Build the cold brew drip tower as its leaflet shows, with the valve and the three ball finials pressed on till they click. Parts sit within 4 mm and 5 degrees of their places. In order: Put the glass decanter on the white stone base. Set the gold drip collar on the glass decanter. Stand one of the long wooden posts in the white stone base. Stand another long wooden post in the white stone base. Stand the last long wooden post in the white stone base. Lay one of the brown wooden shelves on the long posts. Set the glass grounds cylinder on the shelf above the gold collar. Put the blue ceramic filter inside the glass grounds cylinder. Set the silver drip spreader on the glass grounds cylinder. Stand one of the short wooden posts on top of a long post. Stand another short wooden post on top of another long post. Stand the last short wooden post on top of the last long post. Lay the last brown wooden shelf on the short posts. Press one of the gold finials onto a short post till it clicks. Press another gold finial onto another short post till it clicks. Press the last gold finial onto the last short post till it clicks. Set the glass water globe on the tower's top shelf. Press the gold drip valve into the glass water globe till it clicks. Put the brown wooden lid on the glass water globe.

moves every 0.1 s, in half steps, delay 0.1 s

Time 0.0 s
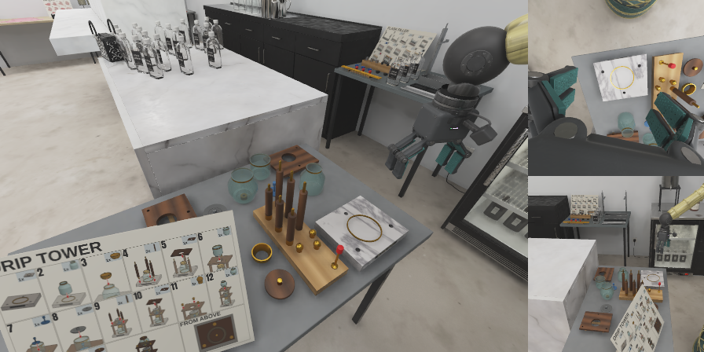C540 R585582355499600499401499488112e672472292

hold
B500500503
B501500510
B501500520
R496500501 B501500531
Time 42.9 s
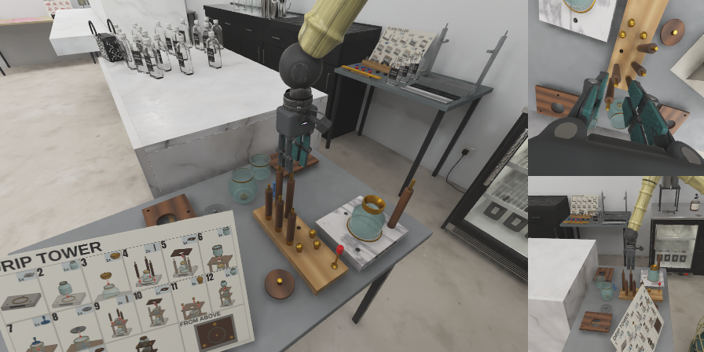C540 R517592377500600500416500446035e578432362

R500508500
R500522502
R500540502
R500554500
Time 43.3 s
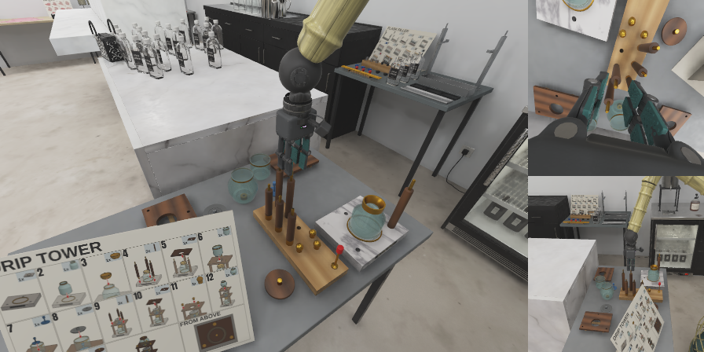C540 R517595378500600500416500446035e577433362

R500564498
R500564498
R500554498
R501542498
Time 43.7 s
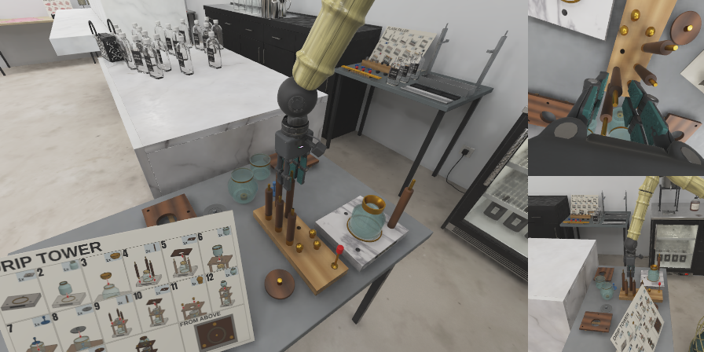C540 R517609378500600500416500446035e568442364

R501530498
R500520498e498518509
Re504510507
R502502500
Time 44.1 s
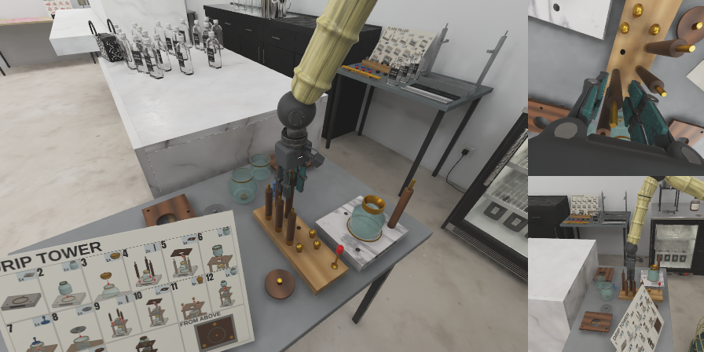C540 R517615378500600500416500446035e565448365

hold
R500500498500500500465
hold
hold
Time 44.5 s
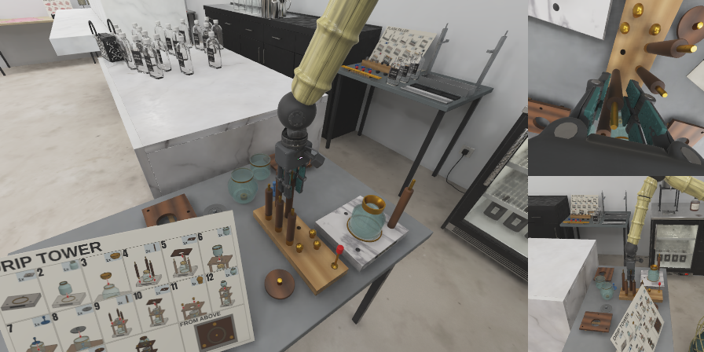C540 R517615378500600500416500446020e565448365

hold
hold
hold
R500484498
R500468500
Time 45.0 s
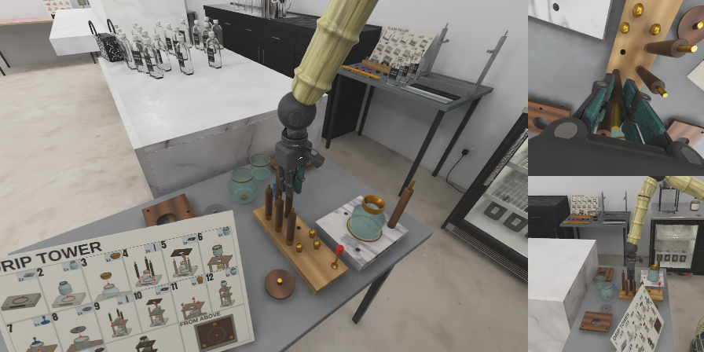C540 R517615378500600500416500446018e565448365

R502446500
R509432494
R532432478
R555444462
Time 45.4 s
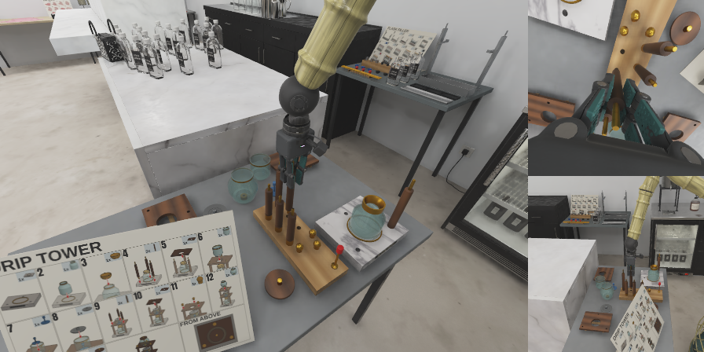C540 R518605377500600500416500446018e570440363

R574462451
R585478442e515448470
R588492439e500458467
R589502441e480468460
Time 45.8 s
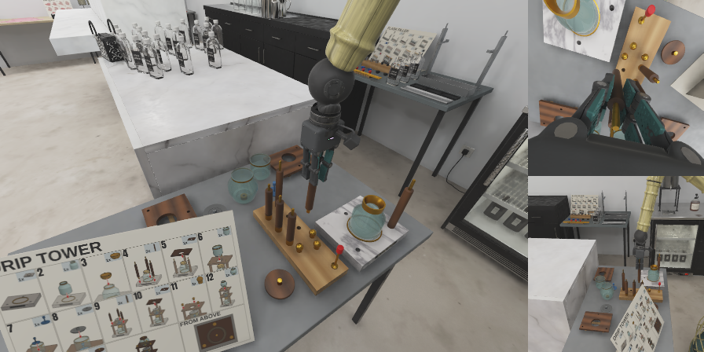C540 R533596367499600500416500446018e575426356

R589510441e458478453
R583516443
R572526449
R558536459
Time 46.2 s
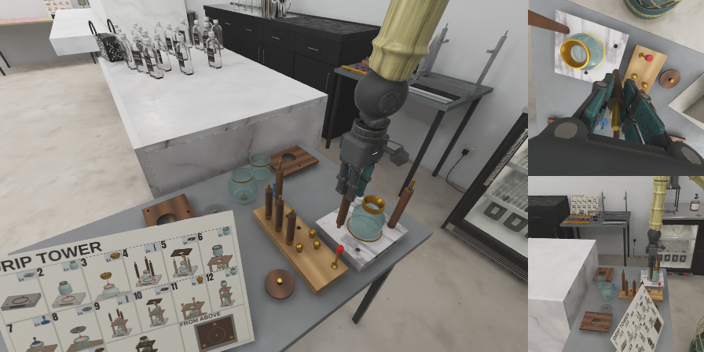C540 R552598354499600500416500446018e566421346

R535536475
R516528490
R507516496
hold
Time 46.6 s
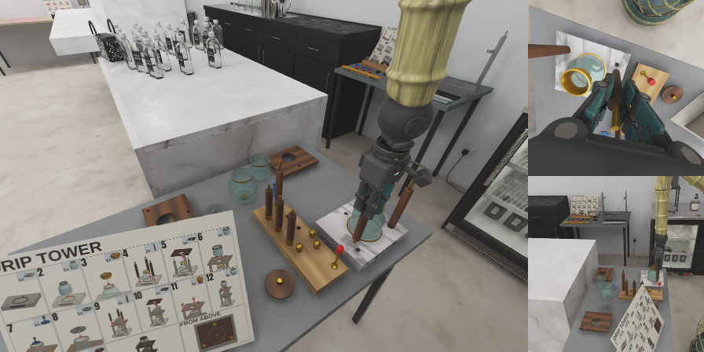C540 R561605348500600500416500446018e550428339

hold
hold
hold
R501500498
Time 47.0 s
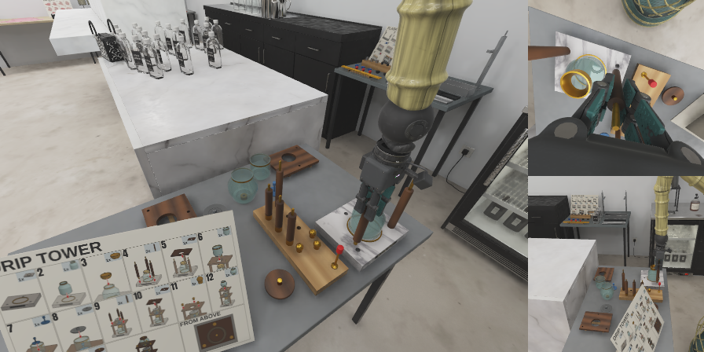C540 R561606348500600500416500446018e549429339

R502502493
R504504491
R504506491
R504506493
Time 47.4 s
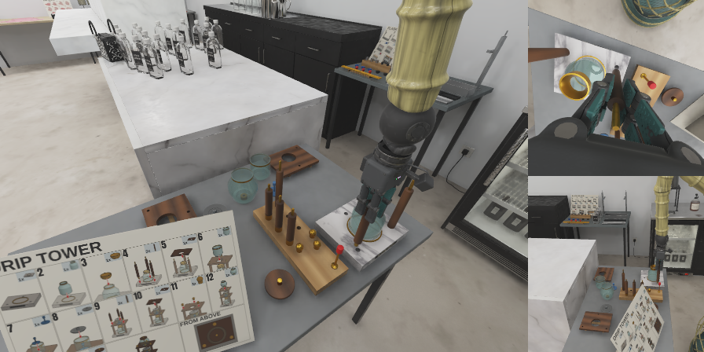C540 R562607347500600500416500446018e546430338

R504506493
R502508493
R501508496500498500500
R500508498
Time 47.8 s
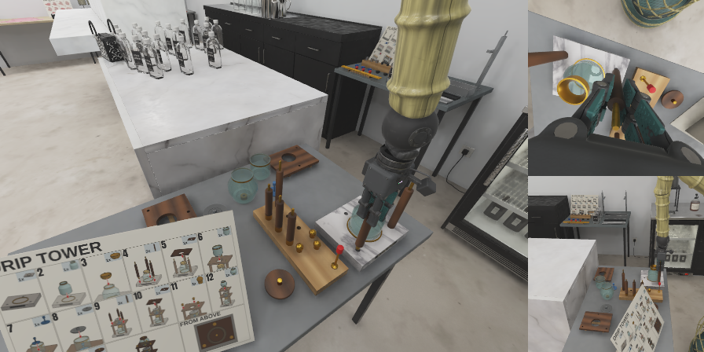C540 R563609346500600500416500446018e543432337

R500510500
R500510500
R500510498
R500510498
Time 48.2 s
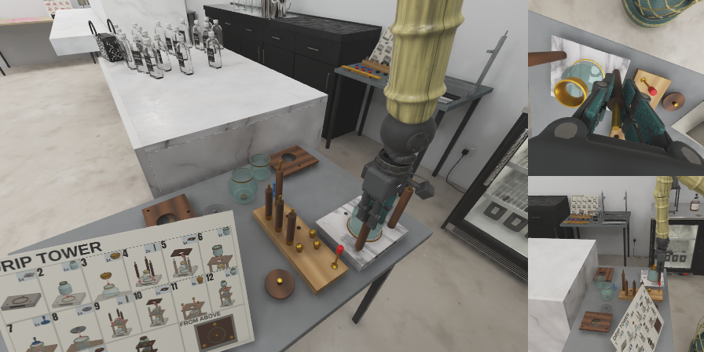C540 R563611346501600500416501445018e541435337

R500510498
R500510498
R500512500499500502500
R500510500
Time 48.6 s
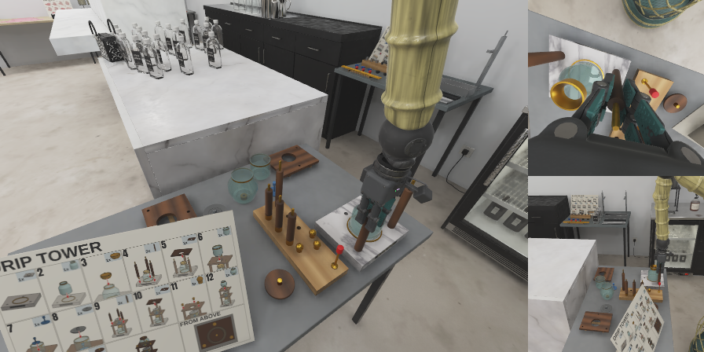C540 R563613345501600501416501446018e538439337

R500508498
R500500498500500500500
hold
hold
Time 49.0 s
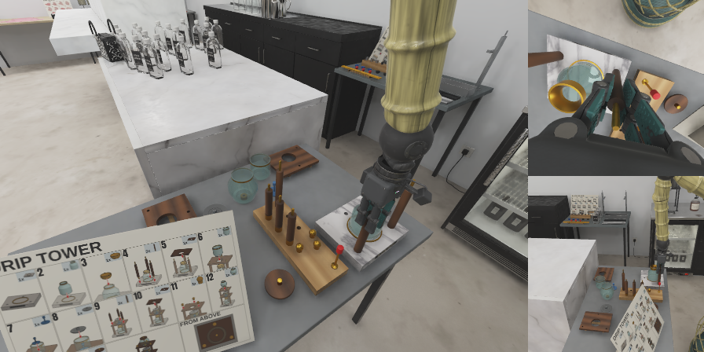C540 R563614345500600501416500446018e538439336

hold
hold
hold
R498500499500500500514
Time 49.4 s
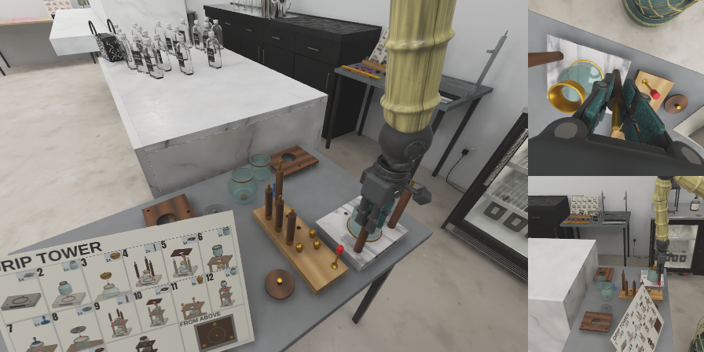C540 R563614346500600500416500446018e538439337

hold
hold
hold
hold
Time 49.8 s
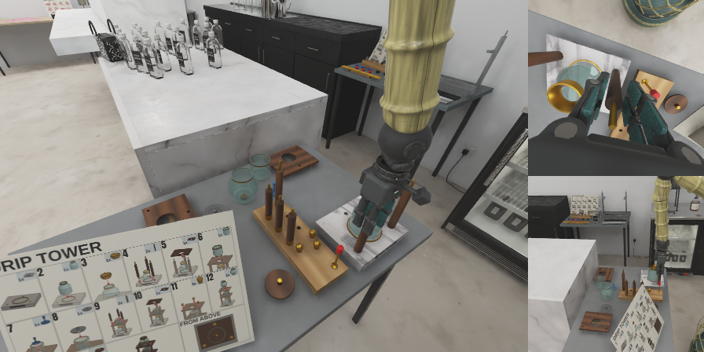C540 R563614345500600500416500446032e538439337

hold
R500486500
R500470500
R502446500
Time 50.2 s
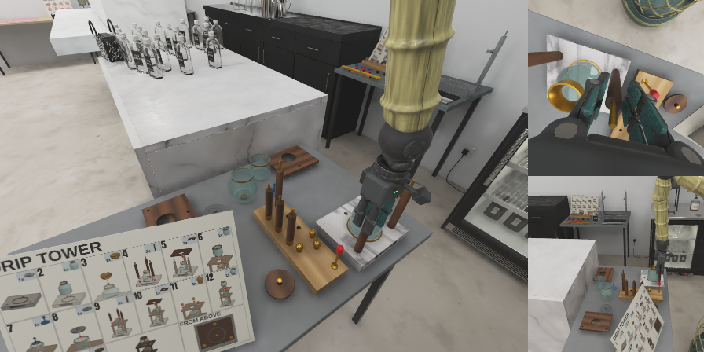C540 R563613346500600500416500446032e539438337

R501426498
R500416500
R499420502
R481432515
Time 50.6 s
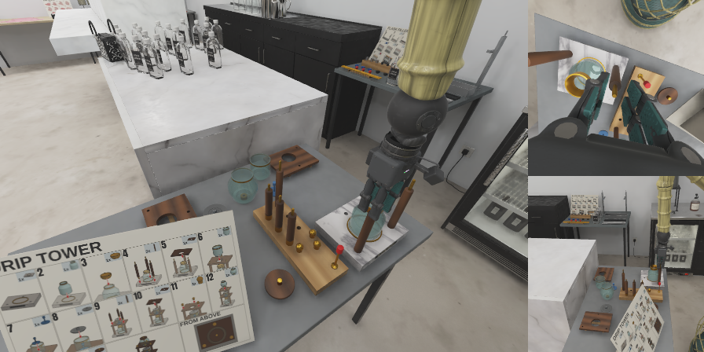C540 R563599345500600500416500445032e555421337

R462444532500502500503
R443458547
R430470558e592504558
R423478562
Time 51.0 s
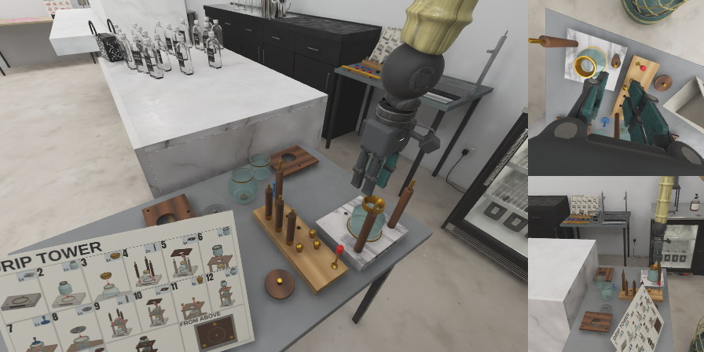C540 R555586352500600500416500446035e578410342

R421484563
R421488563500500500500
R420490561
R421496563e498540535
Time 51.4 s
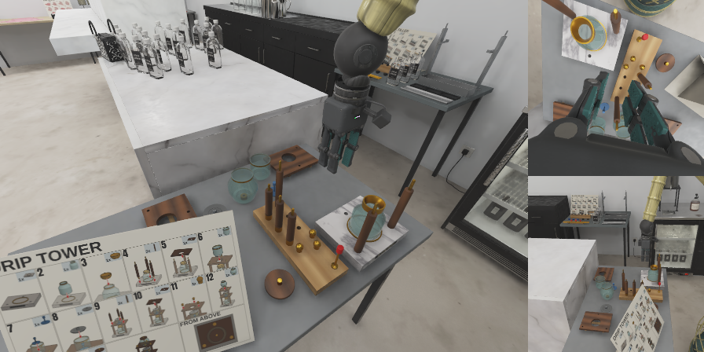C540 R538582366500600500416500446035e589416353

R421504563e488546536
R423514562e478552534
R426522559
R438532548
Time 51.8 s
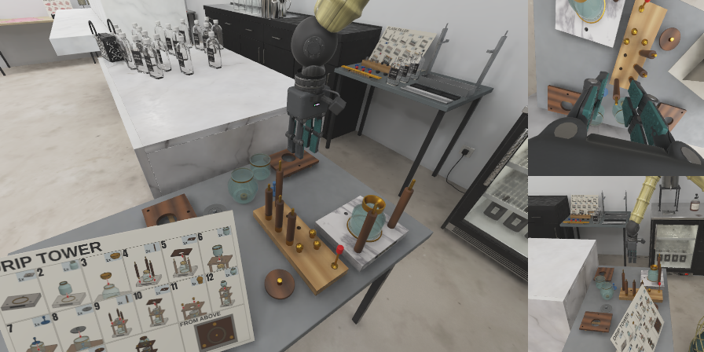C540 R521582380500600500416500446035e587426361

R451538537
R472536519
R489528507
R498514500
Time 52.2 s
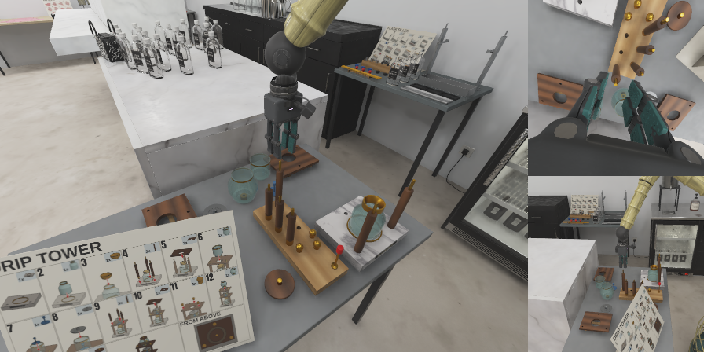C540 R510591389501600499416500446035e578438366

hold
hold
hold
hold
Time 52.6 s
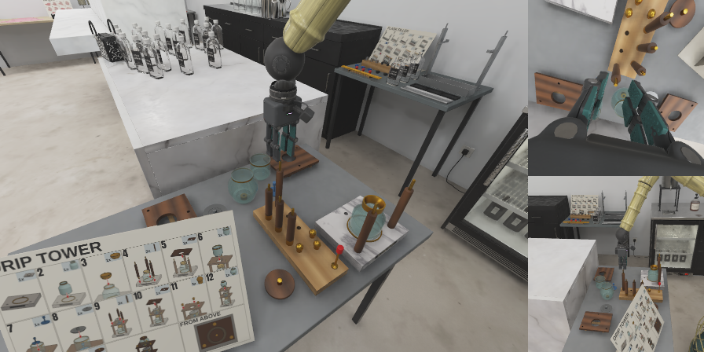C540 R510592389500600500416500446035e578438366

R500510498
R500522498
R500540498e486528510
R500554500
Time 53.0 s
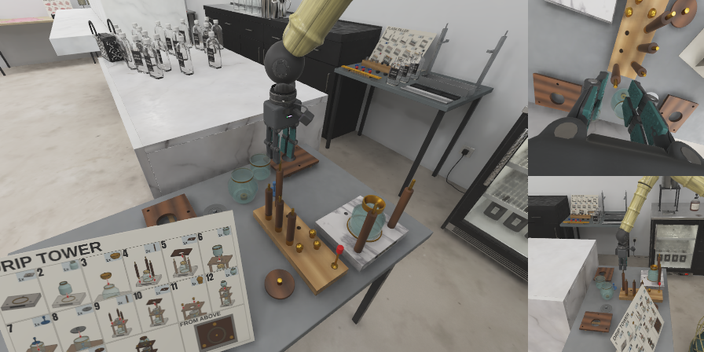C540 R510594389500600500416500446035e577440366

R500564500
R500566498
R500556498
R501542498
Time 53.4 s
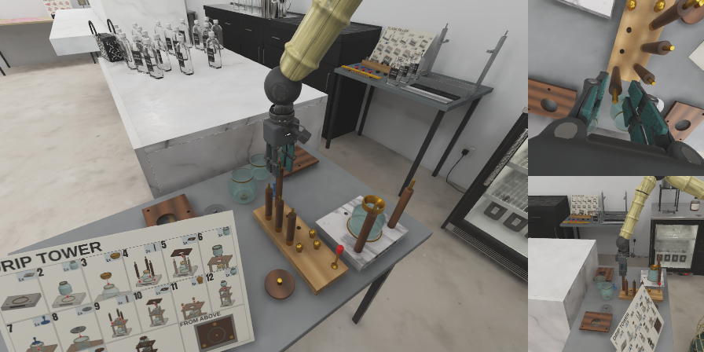C540 R510608389500600500416500446035e571449369

R501530498
R501520498
R500510500
hold
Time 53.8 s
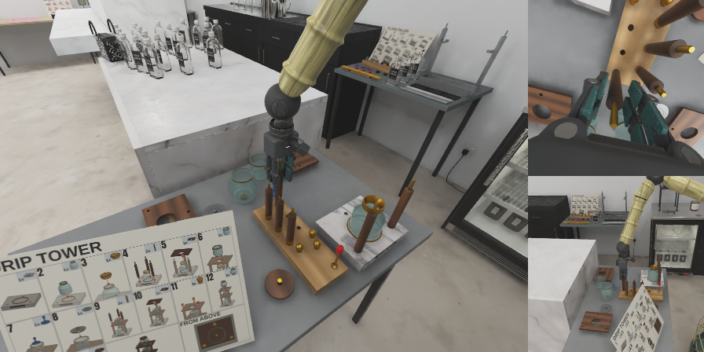C540 R510615389500600500416500446035e567454369

hold
R500498498500500500465
Re507502504
hold
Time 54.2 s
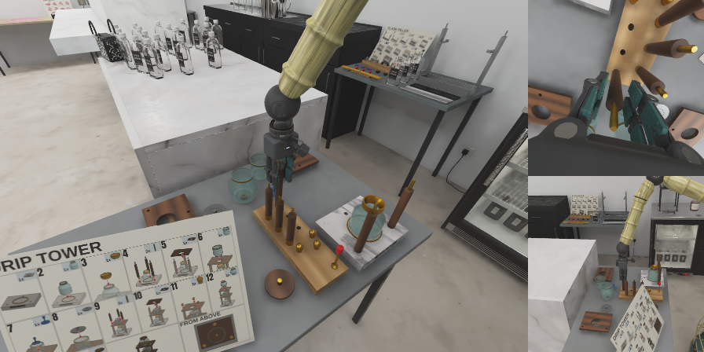C540 R510616389500600500416500446035e567454369

hold
hold
hold
hold
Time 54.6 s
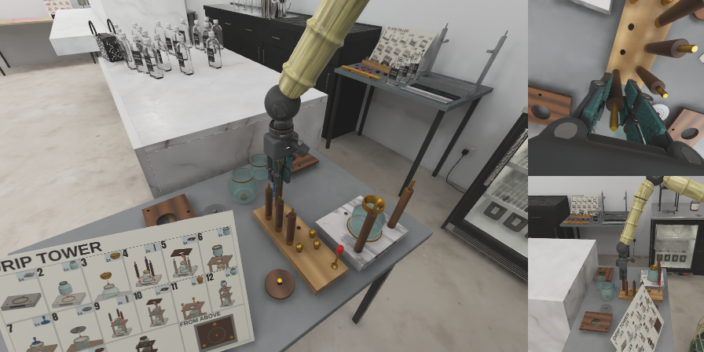C540 R510616389500600500416500446019e568455370

hold
hold
hold
R500484498
R500468498
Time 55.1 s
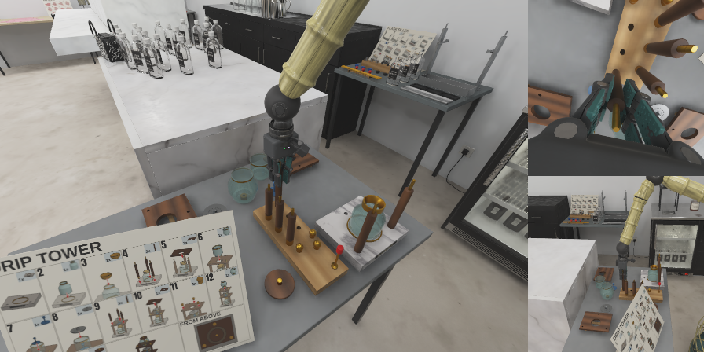C540 R510615389500600500416500446018e568455370

R504446499
R512432497
R537430493
R567442490e563442497
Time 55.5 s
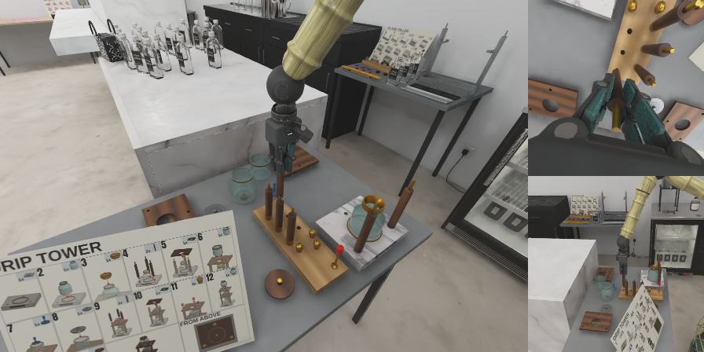C540 R514601389500600500416500446018e575443367

R592462488e568450500
R603478485e561456497
R605492485e552464495
R605502485e545472497
